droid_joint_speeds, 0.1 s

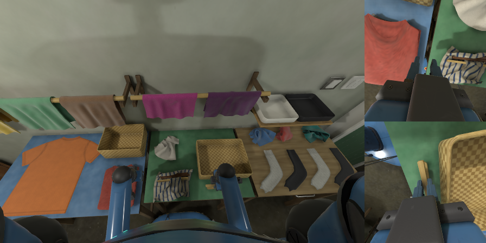R joints -2 -20 114 0 -93 -88, 309 -208 835, 1 1 -100, 100 0 1, 13. L joints 3 -21 122 1 -86 -4, 360 229 886, 26 0 -97, -1 -100 0, 30. Torso joints 765. Base. Head -3 52. Camera 105 -4 1684, 62 -3 -78, -5 -100 0

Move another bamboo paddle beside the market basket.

[0.12, 0.01, -0.14, 0.00, 0.13, -0.12, 1.00, 0.00, 0.00, 0.00, 0.00, 0.00, 0.00, 0.68, 0.000, 0.000, 0.000, 0.00, 0.00, 0.00]
